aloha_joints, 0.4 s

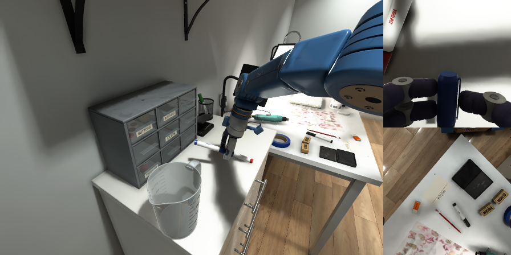R joints 161 0 84 0 -75 -90, 546 -225 251, 0 0 -100, 0 100 0, 126, tips 0 -75 146, 12 74 147, -12 74 147. L joints 161 56 98 -74 -66 -7, 486 532 58, 3 23 -97, -94 35 5, 17, tips 0 19 129, 12 -16 130, -12 -15 130. Torso joints 685. Camera 38 734 438, 85 -17 -50, -20 -98 -1
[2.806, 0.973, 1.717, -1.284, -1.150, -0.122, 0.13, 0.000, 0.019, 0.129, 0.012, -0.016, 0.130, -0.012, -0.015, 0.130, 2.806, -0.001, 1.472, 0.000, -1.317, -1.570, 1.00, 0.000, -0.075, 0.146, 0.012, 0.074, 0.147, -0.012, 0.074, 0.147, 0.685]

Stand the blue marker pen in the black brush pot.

[2.712, 0.683, 1.784, -1.399, -1.046, -0.301, 0.02, 0.000, 0.016, 0.128, 0.012, -0.013, 0.129, -0.012, -0.014, 0.130, 2.805, -0.001, 1.471, 0.001, -1.318, -1.571, 1.00, 0.000, -0.075, 0.146, 0.012, 0.074, 0.147, -0.012, 0.074, 0.147, 0.684]
